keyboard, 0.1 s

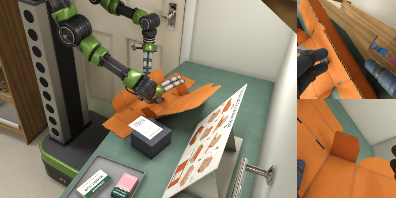R 117 829 1106, 67 31 67, 51 -85 -12, 126, tips 0 -73 147, 12 74 147, -12 74 147. L 12 835 1259, -5 72 -70, 2 70 72, 55, tips 0 37 146, 12 -35 147, -12 -35 146. Base. Camera 908, 1 62 78, 100 -2 0

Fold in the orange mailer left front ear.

L> d4 f3 w4 k1 e4
